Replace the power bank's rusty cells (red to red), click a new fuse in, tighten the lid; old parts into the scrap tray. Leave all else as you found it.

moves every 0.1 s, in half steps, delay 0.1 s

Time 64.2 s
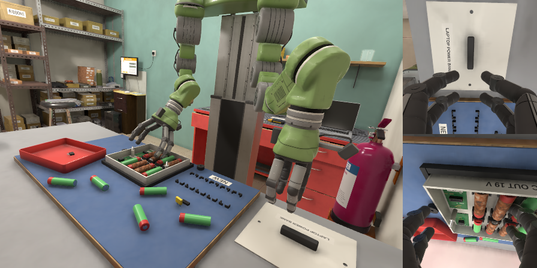C516 R460561414454580461579516441114t519434647i518564647m482565647r482434647e482524514 L548553341500600500439500421031t519524647i518476647m482476646r482524646e557511414

R482508517
R477508522
R477508522i500493503
R484506517i500487505
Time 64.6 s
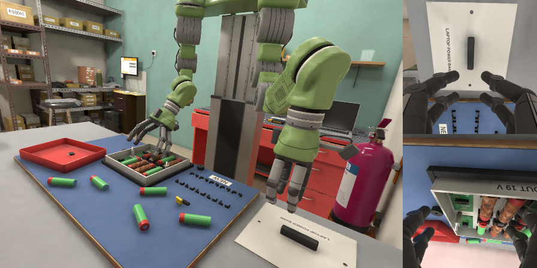C516 R457563416455580460579514441126t519434647i518576643m482565647r482434647e482524517 L549554340500600500439500421031t519524647i518476647m482476646r482524646e557511414

Ri500481507
Ri500476508
Ri500472508
R496504507i500469508
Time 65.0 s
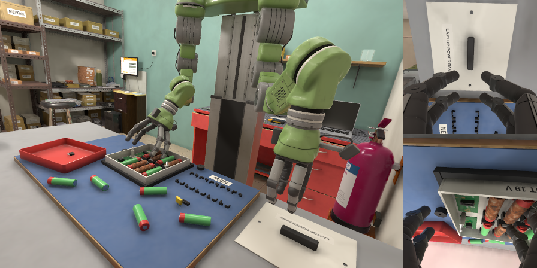C516 R456563417455580460579514440126t519434647i518581641m482565647r482434647e482524518 L549553340500600500439500421031t519524647i518476647m482476646r482524646e557511414

Ri500466508
Ri500464508
Ri500463508
Ri500460507
Ri500458507
Ri500456507
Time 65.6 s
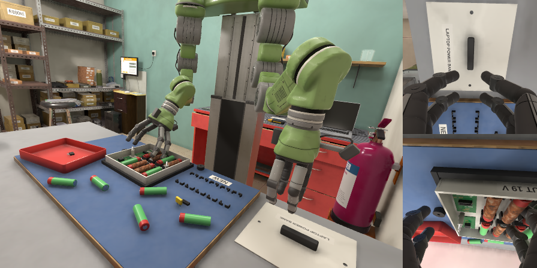C516 R457563416456580459579514440126t519434647i518577643m482565647r482434647e482524518 L549554340500600500439500421031t519524647i518476647m482476646r482524646e557511414

R492504511i500454506
R492502511i500452506
R490500510i500451505
R490500510i500450505
R490498510i500449504
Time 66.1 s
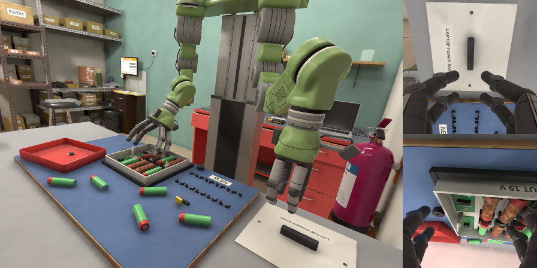C516 R457563416456580460579514440125t519434647i518575644m482565647r482434647e482524518 L549554340500600500439500421031t519524647i518476647m482476646r482524646e557511414

R490498510i500449504
R490496510i500448504
hold
R489494512i500449503
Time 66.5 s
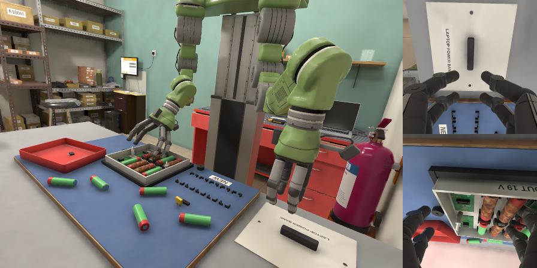C516 R458562416455580460579514440123t519434647i518574644m482565647r482434647e482524518 L549554340500600500439500421031t519524647i518476647m482476646r482524646e557511414

R489494512
R487494511
R488494509
R490494510
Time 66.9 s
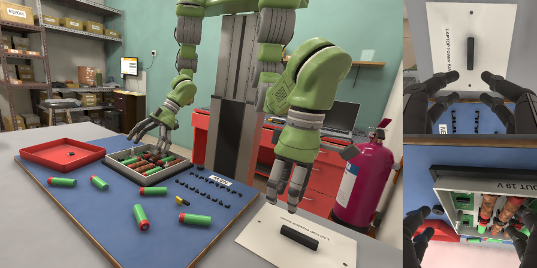C516 R458561416455580460579514440123t519434647i518573645m482565647r482434647e482524517 L549554340500600500439500421031t519524647i518476647m482476646r482524646e557511414

R490496510
hold
R488500509
hold
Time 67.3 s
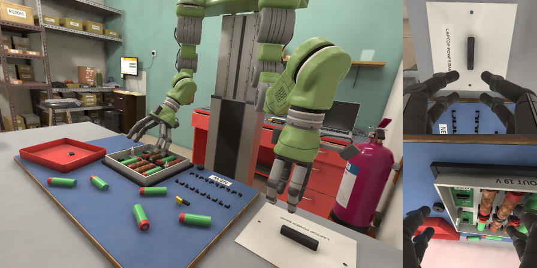C516 R458560416456580459579513440119t519434647i518570645m482565647r482434647e482524517 L549553340500600500439500421031t519524647i518476647m482476646r482524646e557511414

R490502510i500454502
R490502510
R491504509
R493506508
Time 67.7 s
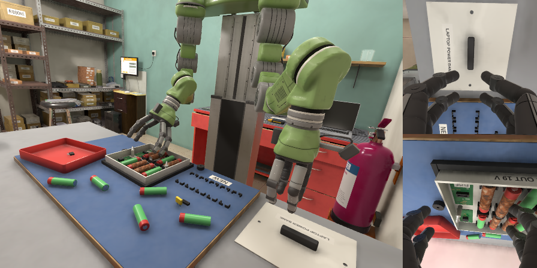C516 R458559415456580459579513441115t519434647i518565647m482565647r482434647e482524517 L549553341500600500439500421031t519524647i518476647m482476646r482524646e557511414

R494508506i500464501
R496510503i500470501
R499508502i500474501
R500504500i500480501
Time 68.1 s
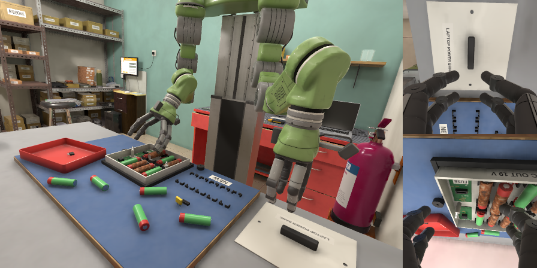C516 R459557415457580458580512441102t519434647i518552649m482565647r482434647e482523516 L549553341500600500439500421031t519524647i518476647m482476646r482524646e557511414

R503492499i500491500
R503478499i500497500e501486489 Le500502500
R502468501i500504500
R502476501i500518499
